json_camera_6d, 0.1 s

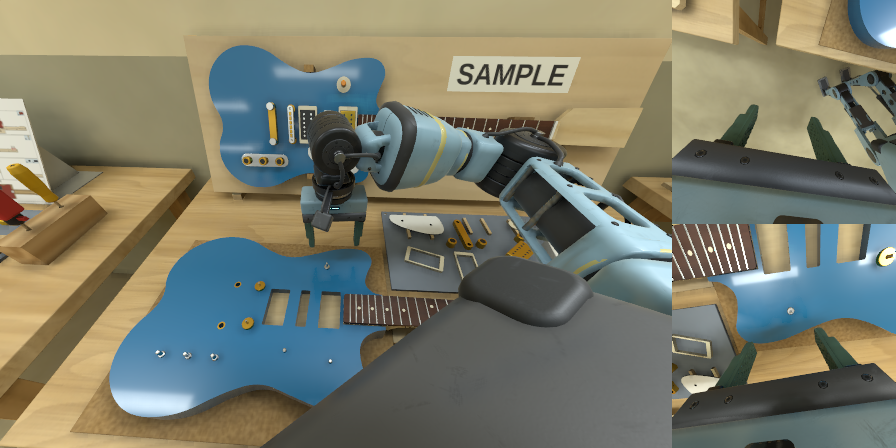R -4 32 466, 0 71 71, -100 3 -3, 82. L -464 257 126, 0 71 70, 100 5 -5, 70. Base. Head -32 45. Camera 1302, 0 -71 -71
{"right": {"position": [-0.004, 0.032, 0.466], "rotation": [0.045, 0.704, -0.708, -0.999, 0.033, -0.031], "gripper": 0.082}, "left": {"position": [-0.464, 0.257, 0.126], "rotation": [0.076, -0.701, 0.709, 0.997, 0.054, -0.053], "gripper": 0.070}, "base": [0.000, 0.000, 0.000], "head": [-0.557, 0.785]}

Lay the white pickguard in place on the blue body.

{"right": {"position": [0.039, 0.019, 0.483], "rotation": [0.318, 0.668, -0.672, -0.948, 0.226, -0.224], "gripper": 0.082}, "left": {"position": [-0.464, 0.257, 0.126], "rotation": [0.076, -0.701, 0.709, 0.997, 0.055, -0.053], "gripper": 0.069}, "base": [0.000, 0.000, 0.000], "head": [-0.555, 0.785]}
